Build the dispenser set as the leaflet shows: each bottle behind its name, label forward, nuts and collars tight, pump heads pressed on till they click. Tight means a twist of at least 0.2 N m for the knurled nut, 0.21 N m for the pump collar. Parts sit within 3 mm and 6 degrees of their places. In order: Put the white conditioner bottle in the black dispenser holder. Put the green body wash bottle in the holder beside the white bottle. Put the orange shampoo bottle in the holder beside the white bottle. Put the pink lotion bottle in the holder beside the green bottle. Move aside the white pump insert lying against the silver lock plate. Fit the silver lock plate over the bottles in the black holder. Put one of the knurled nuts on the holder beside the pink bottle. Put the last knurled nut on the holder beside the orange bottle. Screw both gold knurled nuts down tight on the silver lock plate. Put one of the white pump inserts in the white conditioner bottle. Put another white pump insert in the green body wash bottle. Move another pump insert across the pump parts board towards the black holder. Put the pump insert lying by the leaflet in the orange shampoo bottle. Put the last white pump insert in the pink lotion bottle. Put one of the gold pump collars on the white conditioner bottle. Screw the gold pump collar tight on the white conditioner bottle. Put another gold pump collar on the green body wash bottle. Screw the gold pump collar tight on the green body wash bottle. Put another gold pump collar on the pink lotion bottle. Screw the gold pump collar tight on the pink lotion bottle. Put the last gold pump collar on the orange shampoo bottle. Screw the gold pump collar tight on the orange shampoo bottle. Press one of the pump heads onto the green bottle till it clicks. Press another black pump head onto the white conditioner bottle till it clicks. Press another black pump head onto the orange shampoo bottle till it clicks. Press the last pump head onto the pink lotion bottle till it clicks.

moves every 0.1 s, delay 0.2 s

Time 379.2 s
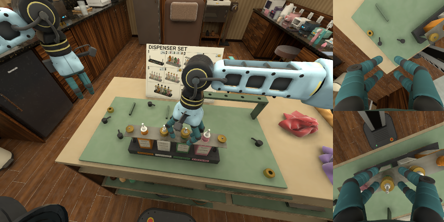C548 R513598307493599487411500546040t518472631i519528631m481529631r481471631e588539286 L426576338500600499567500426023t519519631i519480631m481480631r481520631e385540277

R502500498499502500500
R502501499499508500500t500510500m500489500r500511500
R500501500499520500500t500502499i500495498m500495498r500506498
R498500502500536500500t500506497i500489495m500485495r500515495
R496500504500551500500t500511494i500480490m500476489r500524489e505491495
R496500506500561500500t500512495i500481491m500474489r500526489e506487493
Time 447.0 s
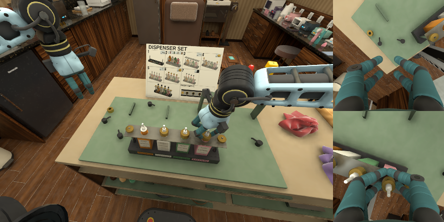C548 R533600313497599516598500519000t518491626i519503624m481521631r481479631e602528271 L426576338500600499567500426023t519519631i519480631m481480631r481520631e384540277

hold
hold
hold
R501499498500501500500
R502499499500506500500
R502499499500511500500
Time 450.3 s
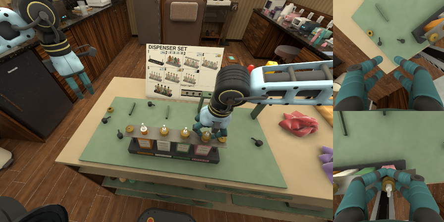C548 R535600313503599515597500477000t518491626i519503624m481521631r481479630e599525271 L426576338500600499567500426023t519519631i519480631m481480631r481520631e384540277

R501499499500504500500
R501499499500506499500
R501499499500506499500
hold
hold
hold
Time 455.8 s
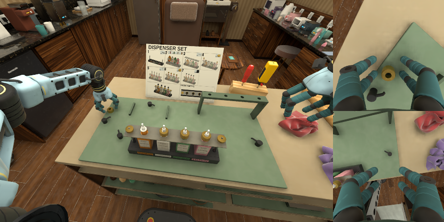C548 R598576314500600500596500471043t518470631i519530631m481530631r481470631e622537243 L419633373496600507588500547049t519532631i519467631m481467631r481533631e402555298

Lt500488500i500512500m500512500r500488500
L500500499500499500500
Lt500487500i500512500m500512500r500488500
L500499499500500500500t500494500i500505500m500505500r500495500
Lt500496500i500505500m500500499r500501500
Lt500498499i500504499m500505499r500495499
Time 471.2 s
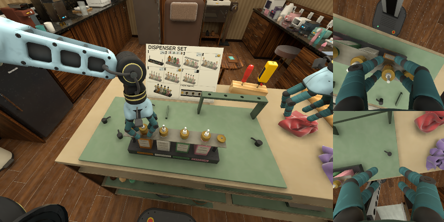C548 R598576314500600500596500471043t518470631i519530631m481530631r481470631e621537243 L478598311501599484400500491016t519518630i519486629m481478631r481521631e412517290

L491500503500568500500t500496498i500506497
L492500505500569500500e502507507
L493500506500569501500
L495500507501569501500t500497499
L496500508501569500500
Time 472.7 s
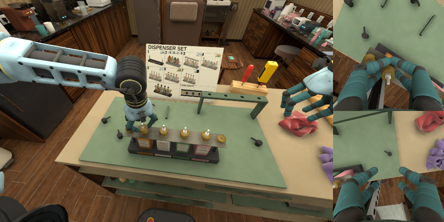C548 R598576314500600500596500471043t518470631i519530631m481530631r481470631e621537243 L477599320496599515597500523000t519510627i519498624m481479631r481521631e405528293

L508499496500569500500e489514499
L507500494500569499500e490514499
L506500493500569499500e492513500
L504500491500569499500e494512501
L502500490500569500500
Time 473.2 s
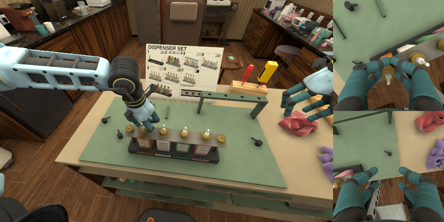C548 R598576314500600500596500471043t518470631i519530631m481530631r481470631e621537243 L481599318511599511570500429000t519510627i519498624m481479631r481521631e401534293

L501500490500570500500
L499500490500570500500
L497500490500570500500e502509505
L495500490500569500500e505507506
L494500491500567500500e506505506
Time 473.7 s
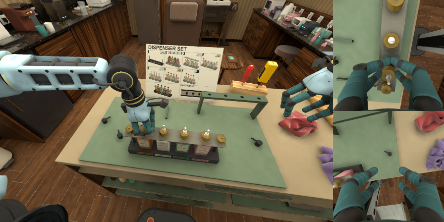C548 R598576314500600500596500471043t518470631i519530631m481530631r481470631e621537243 L482599314515599496476500403000t519510627i519498624m481479631r481521631e401539295

L494500493499559500500e507506507
L494500495499547500500e507504506
L496499497500530500500
hold
hold
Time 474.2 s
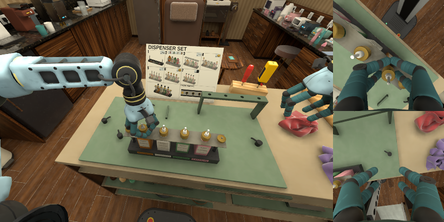C548 R598576314500600500596500471043t518470631i519530631m481530631r481470631e621537243 L479599311507599485410500455000t519510627i519498624m481479631r481521631e403541297

L499500499500501500500
hold
hold
L500499499500499500500r500475489
L500499500500496500500t500502501i500498501m500518493r500482493
L501499500500486500500t500511503i500484505m500504498r500496498
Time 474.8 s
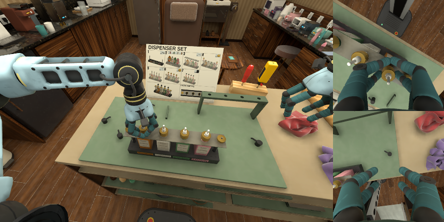C548 R598576314500600500596500471043t518470631i519530631m481530631r481470631e621537243 L479599311506599485407500462000t519510627i519498624m481479631r481521631e403541297

L503499501500473500500t500517504i500475507m500494500r500506500
L504499503501456500500t500515503i500477505m500492500r500508500
L505499505501443500500m500492501r500508501e495493494
L504499507500435500500i500494501m500496501r500504501e494491493
L503500507500432499500m500499500r500501500e497491494
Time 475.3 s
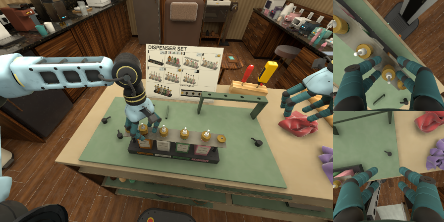C548 R598576314500600500596500471043t518470631i519530631m481530631r481470631e622537243 L481599313512599491441500420039t519528631i519473631m481471631r481529631e402540296

L501499508500431499500e496491494
L500499508501431499500e498490495
L498499508500431499500e500489496
L496500507500431499500
L494500507500431500500
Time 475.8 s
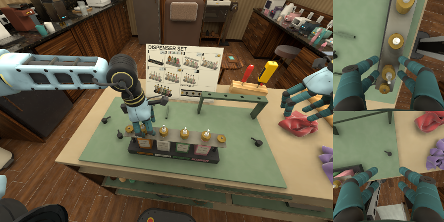C548 R598576314500600500596500471043t518470631i519530631m481530631r481470631e621537243 L482599317515599504527500404040t519528631i519472631m481471631r481529631e401535293

L492500506500431500500
L491499505500430500500e510486501
L491499502501430500500e512485501
L490499500501431500500e513485501
L490499499501431500500e514487502
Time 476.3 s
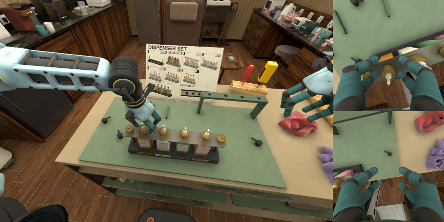C548 R598576314500600500596500471043t518470631i519530631m481530631r481470631e622537243 L479599320505599514597499474040t519528631i519472631m481471631r481529631e403531293

L491499497500431500500e514488503
L491500495500431500500e514489503
L492500493500431500500e514490503
L492500492500431500500e512490501
L494500491500431500500
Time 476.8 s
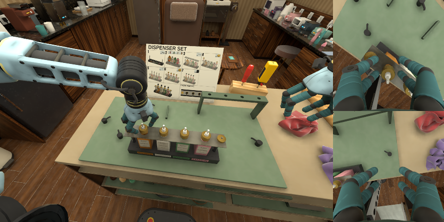C548 R598576314500600500596500471043t518470631i519530631m481530631r481470631e621537243 L475599319490599511573500568040t519528631i519472631m481471631r481529631e408525294

L496499490500431500500
L498499490500431500500
L500499490499431500500e508493499
L502500490499431500500e506492498
L504500491500431500500e505492497
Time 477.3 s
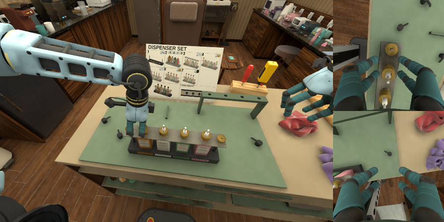C548 R598576314500600500596500471043t518470631i519530631m481530631r481470631e621537243 L473599315485599497479500598040t519528631i519472631m481471631r481529631e412522294

L506500492500431500500e502493497
L506499493500431500500e501492495
L507499495500431500500
L508500497500432500500
L507500498500441499500
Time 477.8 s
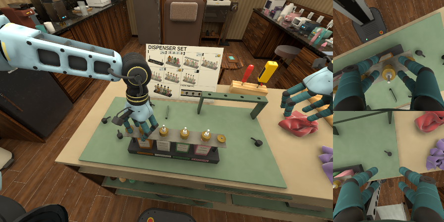C548 R598576314500600500596500471043t518470631i519530631m481530631r481470631e621537243 L476599311494599486406499533040t519528631i519472631m481471631r481529631e413518292

L506499499500453499500
L503499499500471499500
hold
L499500499500495500500
hold
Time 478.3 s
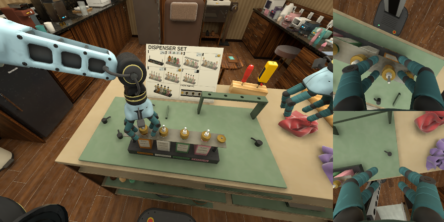C548 R598576314500600500596500471043t518470631i519530631m481530631r481470631e621537243 L479599311504599485404500471040t519528631i519472631m481471631r481529631e412516289

L499500500500500500500
hold
hold
L499499498500501500500t500488500i500512500m500511500r500488500
L499499498500504499500
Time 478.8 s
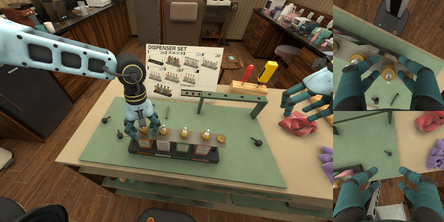C548 R598576314500600500596500471043t518470631i519530631m481530631r481470631e621537243 L479599311504599485404500470040t519528631i519472631m481471631r481529631e412516289

L498499498500514499500t500495500i500505500m500508500r500492500
L496500498500528500500t500498499i500507498m500507498r500493498
L493500499500544500500t500493497i500514494m500516494r500484494e503506507
L491500500500557500500t500486494i500523489m500526489r500474489
L491500501500565500500t500487494i500520490m500527488r500473488
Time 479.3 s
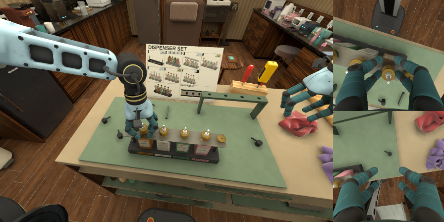C548 R598576314500600500596500471043t518470631i519530631m481530631r481470631e621537243 L478599311500599484400500498015t519516630i519486630m481478631r481522631e412517290

L491500503500568500500i500511494
L492500504500569500500t500496498i500506497
L493500506500569500500t500496498
L495500507500569500500e501506504
L496500508500569500500
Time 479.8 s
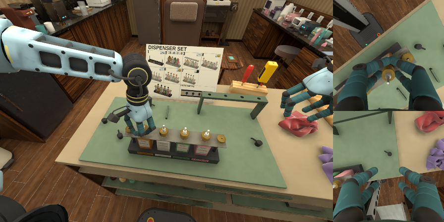C548 R598576314500600500596500471043t518470631i519530631m481530631r481470631e621537243 L474599313487599491443501582000t519509627i519497624m481479631r481521631e412522293

L498500508501569501500
L500500508501569500500
L502500508501569500500e494508501
L504500507500569500500e491507499
L505500506500569500500e491508499
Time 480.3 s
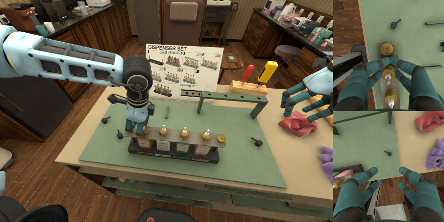C548 R598576314500600500596500471043t518470631i519530631m481530631r481470631e621537243 L474599317486599507549500587000t519509627i519497624m481479631r481521631e410524294

L507500504500569500500e489510499
L507500503501570500500e487511498
L508500501501570500500
L508500499501569500500
L508500497500569500500
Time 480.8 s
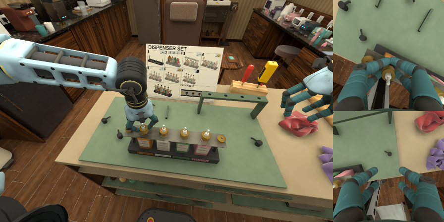C548 R598576314500600500596500471043t518470631i519530631m481530631r481470631e621537243 L477599320498599516599500513000t519509627i519497624m481479631r481521631e406528294

L508500496500569500500e489513499
L507500494500569500500e491512499
L506500493500569499500e492512499
L505500492500569499500e495513501
L503500491500570500500e496512502
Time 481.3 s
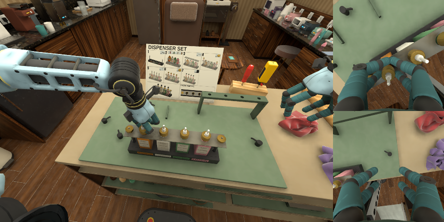C548 R598576314500600500596500471043t518470631i519530631m481530631r481470631e621537243 L481600318512599510563501422000t519509627i519497624m481479631r481521631e401534293

L501500490500569500500e499511504
L499500490500569500500e502510505
L497500490499569500500e503509506
L495500490500570500500e504509506
L494499491500568500500e506508507
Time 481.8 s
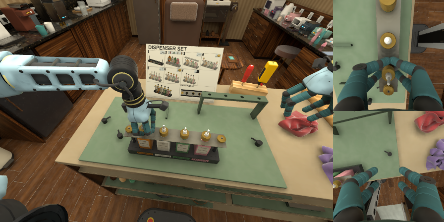C548 R598576314500600500596500471043t518470631i519530631m481530631r481470631e621537243 L482600314515599495467500406000t519509627i519497624m481479631r481521631e401538295

L494500493500559500500e506505506
L494499495500547500500
L496500497500530500500
hold
hold
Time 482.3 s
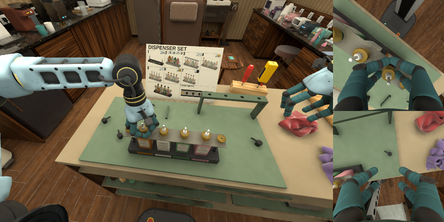C548 R598576314500600500596500471043t518470631i519530631m481530631r481470631e621537243 L480600311507599486409501459000t519509627i519497624m481479631r481521631e403541297

hold
hold
L499499499500499500500m500525489r500474488
L499499499500497501500t500501500i500499500m500518492r500481492
L501499500500486501500t500512503i500485505m500504498r500496498
L502499501500473500500t500518504i500476506m500494500r500506500
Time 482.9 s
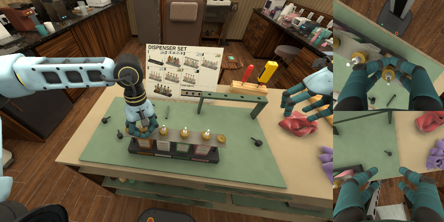C548 R598576314500600500596500471043t518470631i519530631m481530631r481470631e621537243 L479600311506599485408500462000t519509627i519497625m481479631r481521631e403541297

L504499502500456500500t500516503i500478505m500493500r500508500
L504499504500443500500t500509502m500493501r500508501e494494494
L504500506500435499500m500496501r500504500e494492493
L503500507500432499500m500499500r500501500e495491493
L502499508500431499500e496491494
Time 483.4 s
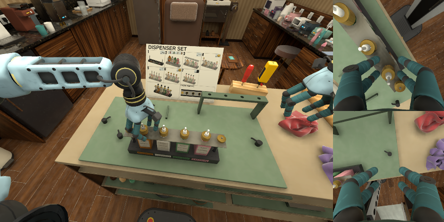C548 R598576314500600500596500471043t518470631i519530631m481530631r481470631e621537243 L481600313513599492449499414039t519528631i519473631m481471631r481529631e401539295

L500499509500431500500e499490496
L498499508500431500500e501490497
L496500508501431500500e503489498
L494499507501430500500e505488499
L493500506501430500500e507487500
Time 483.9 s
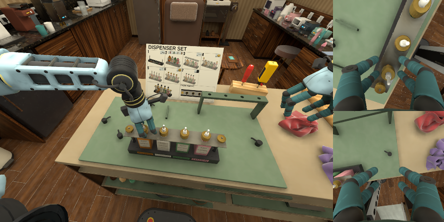C548 R598576314500600500596500471043t518470631i519530631m481530631r481470631e621537243 L482600317514599506546499411040t519528631i519472631m481472631r481529631e401535293

L491499504501431500500e509487501
L491500502500431500500e512487502
L490499500500431500500e512487502
L490499499500431500500e513487502
L490499497501431500500
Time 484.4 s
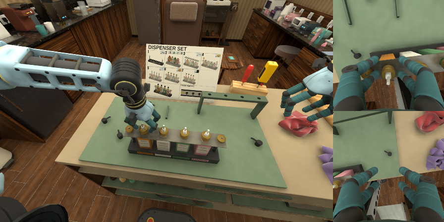C548 R598576314500600500596500471043t518470631i519530631m481530631r481470631e621537243 L478600320501599515600500494040t519528631i519472631m481472631r481529631e404529293

L491500495501431500500
L492500493501431500500
L493500492500431500500e513490502
L495499491500431500500e512490501
L496499490500432500500e510491500
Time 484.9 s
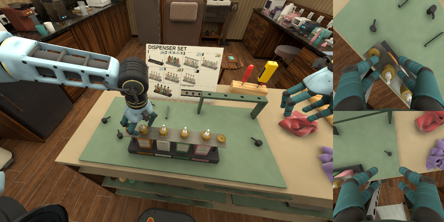C548 R598576314500600500596500471043t518470631i519530631m481530631r481470631e621537243 L474600318488599509558499582040t519528631i519472631m481472631r481529631e409525294

L497499491500441500500e508494500
L498500493500453500500
L499500495499471500500
hold
L499499499500495500500
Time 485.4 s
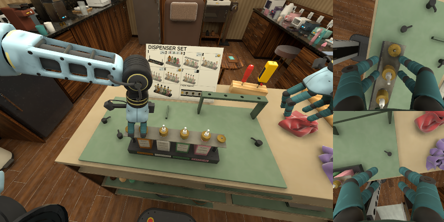C548 R598576314500600500596500471043t518470631i519530631m481530631r481470631e621537243 L473600314485599497481500598040t519528631i519472631m481472631r481529631e412522294

L499500499
hold
hold
L499500499500501500500t500488500i500511500m500511500r500488500
L499500500500504500500
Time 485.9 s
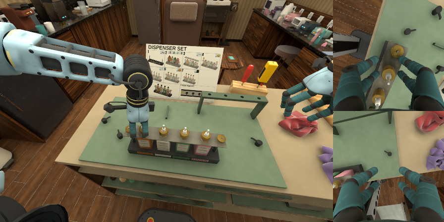C548 R598576314500600500596500471043t518470631i519530631m481530631r481470631e621537243 L473600314485599497477500597040t519528631i519472631m481472631r481529631e412522294

L498500501500513500500t500497499i500505500m500505500r500495500
L498500503500525500500t500498498i500505498m500506498r500493497
L499500504500540500500t500492496i500512495m500516494r500484494
L500500506500551500500t500485494i500521490m500525489r500475489
L502500506500558500500t500487495i500519492m500526489r500474489e495505500
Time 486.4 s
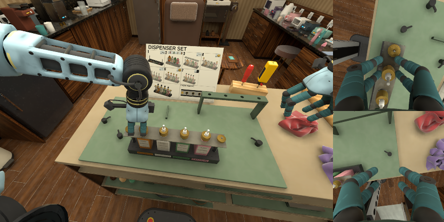C548 R598576314500600500596500471043t518470631i519530631m481530631r481470631e621537243 L473600315484599500502500600016t519517629i519484629m481478631r481522631e411523294

L503499506500559500500t500494497i500511495m500525489e494504499
L503499505500552500500t500497499i500505498
L502499504500542500500
L501500502500527500500
hold
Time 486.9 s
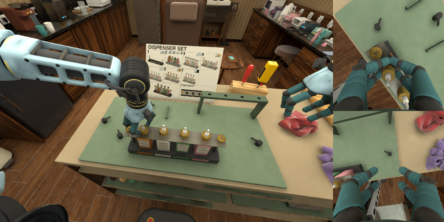C548 R598576314500600500596500471043t518470631i519530631m481530631r481470631e621537243 L474600319489599511575501566000t519508626i519496624m481479630r481521631e409526294

hold
hold
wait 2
L500499499501501500500t500495498i500508496m500527488r500472487
Lt500494497i500509495m500529486r500470486
Li500510495
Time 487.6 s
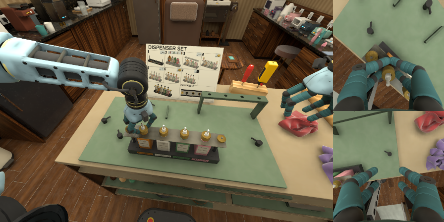C548 R598576314500600500596500471043t518470631i519530631m481530631r481470631e621537243 L475600319490599513580500560000t519508626i519496624m481479630r481521631e408526294

L499499499500502499500i500509495
L500499499500505499500
L500499499500508500500
L500499499500511500500t500494497
L501499500500513500500
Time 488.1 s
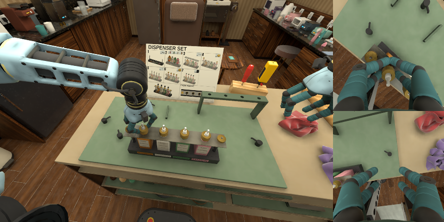C548 R598576314500600500596500471043t518470631i519530631m481530631r481470631e621537243 L475600319492599513583500556000t519508626i519497624m481479630r481521631e408527294

L501499500500515500500
L501499500500515500500
L501499499500515500500
L501499499500515500500
L501499499500515500500
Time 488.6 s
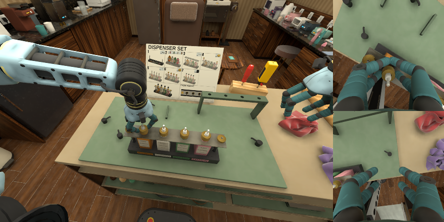C548 R598576314500600500596500471043t518470631i519530631m481530631r481470631e621537243 L476600319494599515593500538000t519508626i519497624m481479630r481521631e407528294

L501499499500515500500
L501499499500514500500
L501499499500514500500
L501499499500515499500e499501499
L501499499500515499500
